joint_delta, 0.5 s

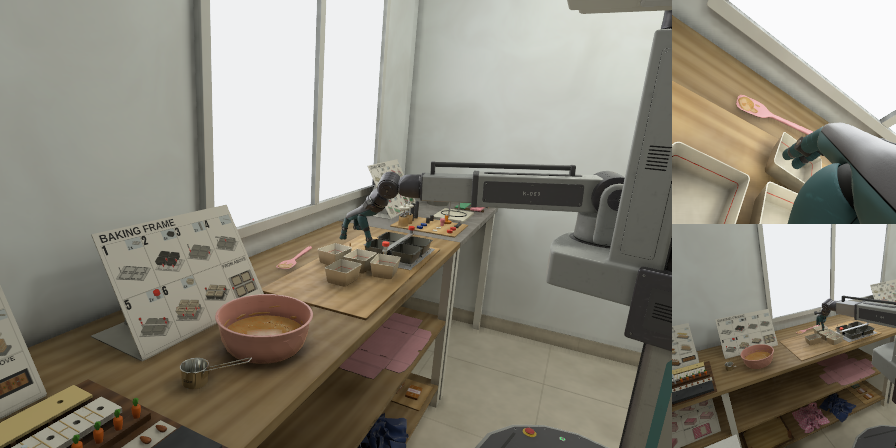R joints -25 87 126 -19 -54 32, 711 270 134, 0 0 -100, 100 0 0, 93, tips 15 -7 122, 24 101 120, 6 102 123, -9 31 78, -18 32 70. Torso joints 686. Base. Camera -222 1418 570, 64 -72 -25, -74 -67 4

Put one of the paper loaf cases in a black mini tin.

R462466519551556414500t500501500i500500500m500499500r500500500l500500501 B500500500
